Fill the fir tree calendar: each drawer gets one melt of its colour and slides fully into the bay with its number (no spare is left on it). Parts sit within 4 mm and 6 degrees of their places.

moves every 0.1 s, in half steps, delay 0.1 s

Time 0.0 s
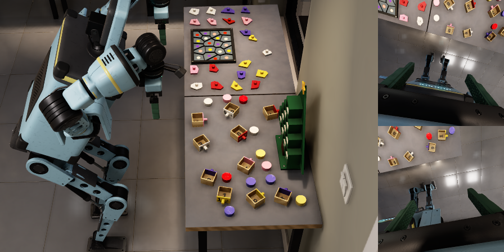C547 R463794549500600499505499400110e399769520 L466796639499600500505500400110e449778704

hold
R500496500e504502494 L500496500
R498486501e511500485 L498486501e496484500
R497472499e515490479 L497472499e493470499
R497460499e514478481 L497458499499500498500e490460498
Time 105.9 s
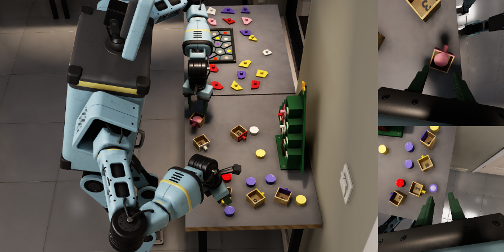C547 R519865516536592517543500410030e453807445 L495890637499600497405500531051e488804710

R498530605502482495500e575546536 L508476540494464502500
R486528603502482495500e568548539 L507476538492462501500
R475530601502482495500e561552544 L509476537491462499500
R470530599504484494500e557556548 L509476537494464500500
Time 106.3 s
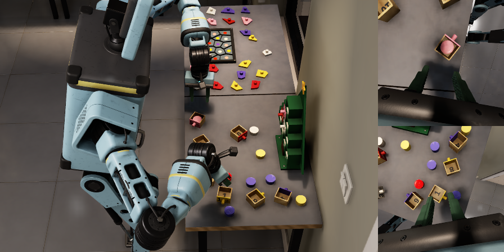C547 R517871539537590524555499417030e469818454 L497884646499600491400500503051e476801719

R467528598505484496500 L512474538494464500500
R467528598503482497500 L510476539493462499500
R465528599503482497500 L512474538493462499500
R465530599505482496500 L510476539493464499500
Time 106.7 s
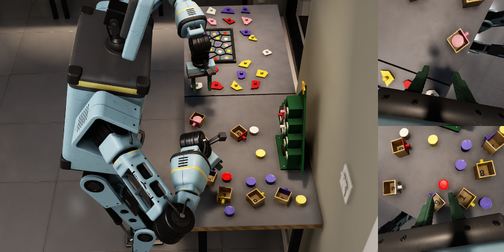C547 R509877561536588531565499424030e480831467 L499879654503599486403500475051e464799727

R465528599505484496500e538552575 L510476539495464498500
R465528599505484496500 L512476538494464496500
R467528598505482496500 L512476538494464496500
R465530597505482496500 L510476539495462498500
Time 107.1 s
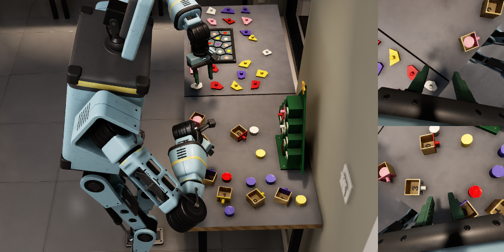C547 R502884582535586538575500433030e487843484 L502873663510598484414500449051e452798731

R465528597505482496500e518540586 L510474539494462496500
R463528598503482497500e516534586 L512476540494464496500
R465526599505482496500e507532586 L512476540496464495500
R465526599506484498500e501530582 L512476540496462495500
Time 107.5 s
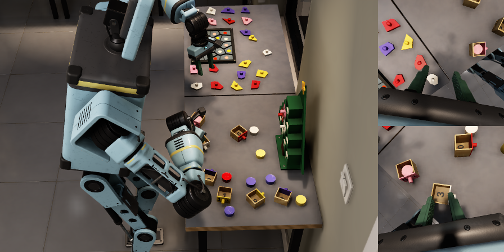C547 R494890604532583545583499444030e490851503 L505868672517597484431500427051e441798733

R466526590506484498500e498524579 L511476541495462493500
R473520570504486498500 L511474543495464493500
R483512548504492498500 L511474541498464494500
R491508525502496499500 L512476540498464494500
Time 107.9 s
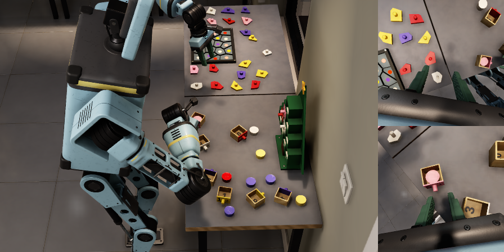C547 R488894620528582550588499452030e490855517 L507862681526596487455500411051e432798734

L512476538498466494500
L509482531498472494500
L507488521498480496500
L503494512499490498500
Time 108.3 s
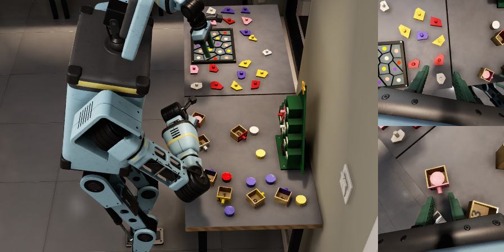C547 R488895621528581551588499453030e489856518 L509858688532594491475500403051e427799734

hold
L500500500
hold
R501502502
R504514509 L500500500
R507526517503498501500
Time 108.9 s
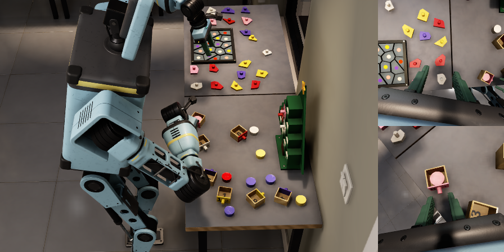C547 R488895621528581551588499453030e489856518 L509858688532594492476500403051e427799734

R508530518
R508524514500498500500
R506514508
hold
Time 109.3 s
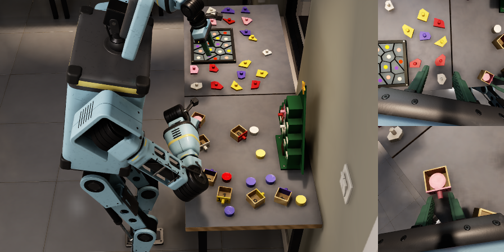C547 R490901625527581552589500454030e488857520 L509858688532594492476500403051e427799734

hold
R500500500500500500477
R500500500
hold
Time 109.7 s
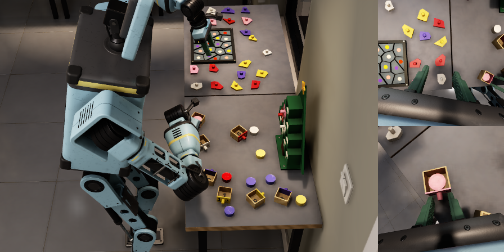C547 R490901625527581552589500454014e488857520 L509858688532594492476500403051e427799734

hold
hold
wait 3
R500478500
R500454500
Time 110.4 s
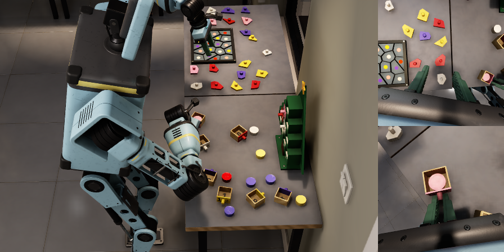C547 R490899625527581552589500454010e489857520 L509858688532594492476500403051e427799734

R505440496500504500500e522478502
R514440488500508500500
R530456474500514500500
R548476459500522500500
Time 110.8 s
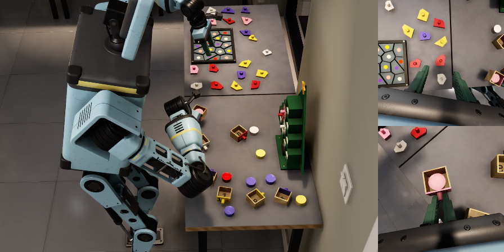C547 R493887622530581550586500449010e492853519 L509858688532594492476500403051e427799734

R563484443500530500500
R573488435500536500500
R576490432499536498500e501490454
R576490432499536498500e502486458
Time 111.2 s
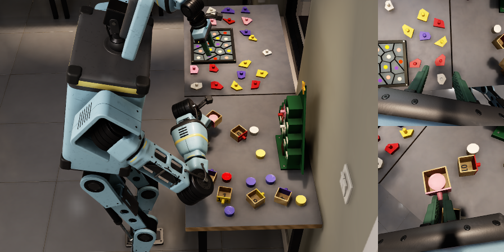C547 R508884609541581541571500429010e492851509 L509858688532594492476500403051e427799734

R577490431500538500500e499488461
R576490432500538500500e498488464
R575490430500536500500
R576488432500536500500
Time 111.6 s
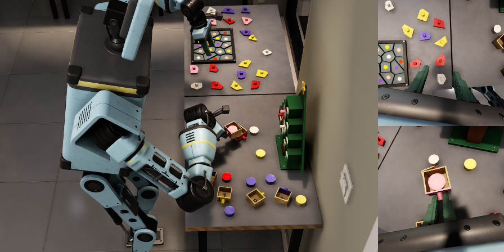C547 R525882593551581529548500412010e492848501 L509858688532594492476500403051e426799734

R573490431500538500500
R573490431499538498500
R573490431499536498500
R572488433500534500500e509482485
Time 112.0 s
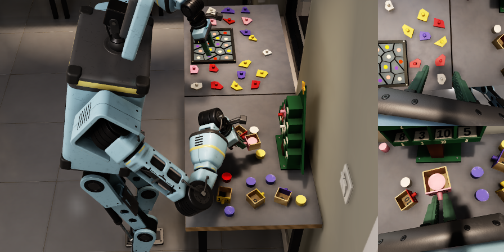C547 R541880578557581513522500402010e492846496 L509858688532594492476500403051e427799734

R569490443500530500500e512480493
R566492455498524501500
R555496475500514500500
R540500492499506498500
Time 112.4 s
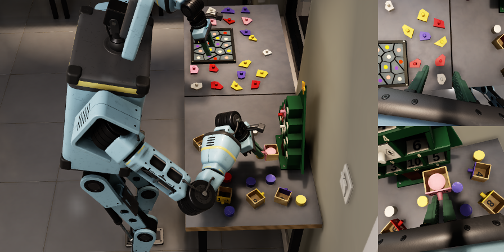C547 R556878569558581503504501400010e494843496 L509858688532594492476500403051e427799734

R522500500
hold
R500498500
hold
hold
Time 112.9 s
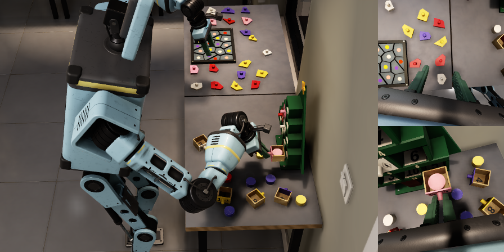C547 R558878568559581502504500400010e495843497 L509858688532594492476500403051e427799734

R507500501
R514498503501500502500
R518498501
R520500500
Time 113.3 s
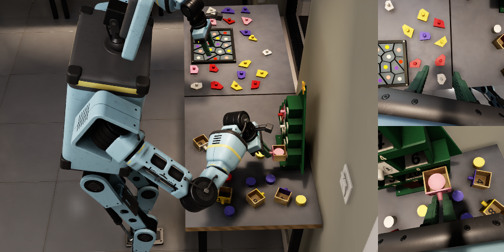C547 R561878569558581502503500400010e496842498 L509858688532594492476500403051e427799734

R527500502
R535500501
R539500501
R539500501
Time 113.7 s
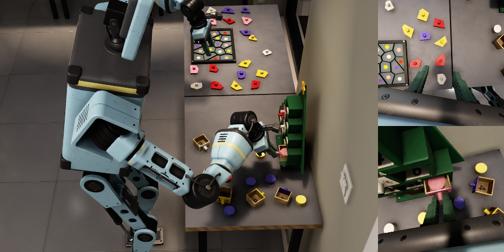C547 R568878569558581502504500400010e497841501 L509858688532594492476500403051e427799734

R530500500
R520500500e508490503
hold
R504498498499500498514
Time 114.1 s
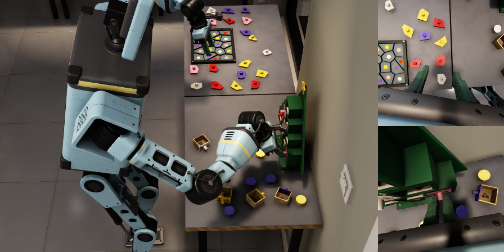C547 R573878569558581502504500400010e499839502 L509858688532594492476500403051e427799734

hold
hold
hold
hold
hold
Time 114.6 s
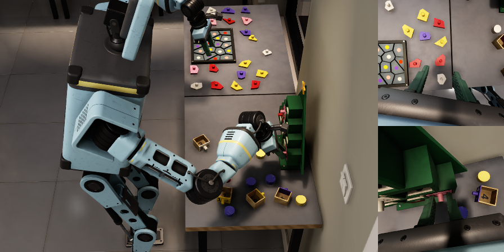C547 R573877569559581502504500400024e499839502 L509858688532594492476500403051e427799734

R500502500
R497500499
R480494500
R462488496501500502527
R453494491500504506500
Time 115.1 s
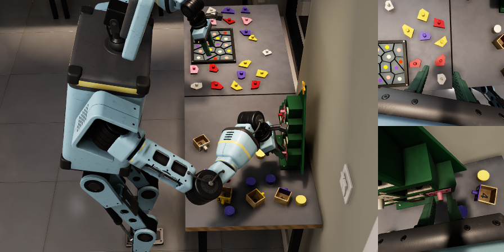C547 R570877569558581502504500400025e498840500 L509858688532594492476500403051e427799734

R452506483501508513500
R451524475500512520500
R450534469499516524500
R451538466503518527500
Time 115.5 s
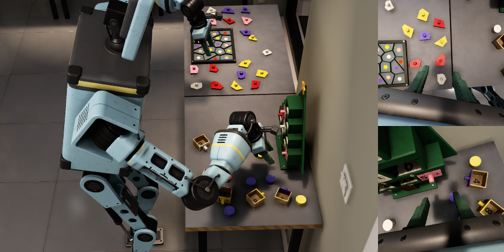C547 R559880565549587499497500400051e495842497 L509858688532594492476500403051e427799734

R451540466503518527500e484510483
R451538466503518527500
R453536470504516526500
R464528476504512520500
